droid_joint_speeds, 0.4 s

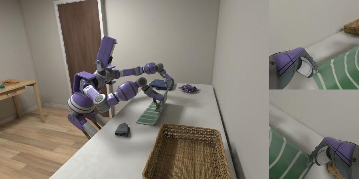R joints 108 40 -54 88 57 -79 36, 667 -184 923, 3 11 -99, 100 6 3, 0, tips 16 44 124, 23 55 127, 6 44 122, -13 47 121. L joints 123 51 -74 82 81 -63 32, 669 225 943, 1 -26 -96, -100 8 -3, 0, tips 17 -42 123, 21 -55 127, 2 -49 124, -13 -48 122. Torso joints 290. Base. Camera 893 -1225 1393, -34 89 -30, 94 34 -5

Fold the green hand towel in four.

[-0.02, 0.03, 0.01, 0.07, 0.00, -0.01, 0.03, 1.00, 0.000, 0.000, 0.000, 0.000, 0.000, 0.000, 0.000, 0.000, 0.000, 0.000, 0.000, 0.000, -0.02, 0.05, 0.00, 0.09, -0.03, 0.03, 0.05, 1.00, 0.000, 0.000, 0.000, 0.000, 0.000, 0.000, 0.000, 0.000, 0.000, 0.000, 0.000, 0.000, 0.000, 0.000, 0.000, 0.000]
